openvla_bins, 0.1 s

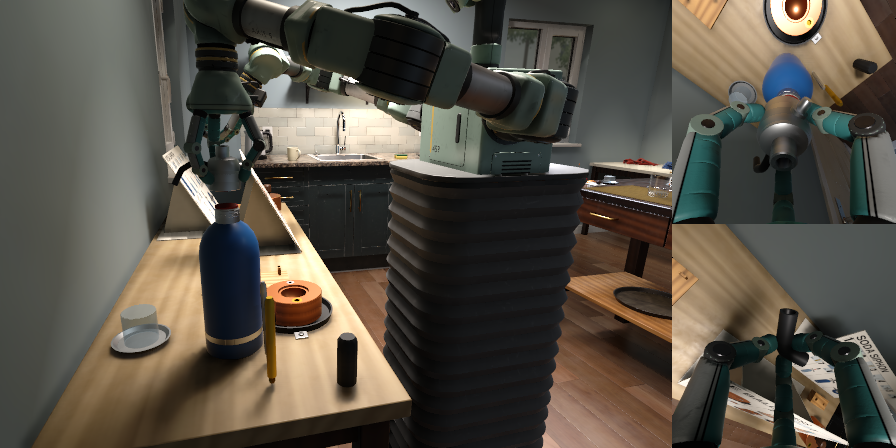R -316 -228 1074, -57 81 14, -44 -45 78, 15, tips 0 -15 145, 14 9 146, -13 7 146. L -175 -80 636, -2 96 27, 100 2 -2, 43, tips 0 30 146, 25 -15 146, -25 -15 146. Base. Camera 391, 1 -97 -26

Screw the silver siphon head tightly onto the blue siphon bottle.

128 128 128 128 128 128 0 128 128 128 128 128 128 128 128 128 128 129 128 128 128 128 50 128 128 128 128 128 128 128 128 128 128 128 128
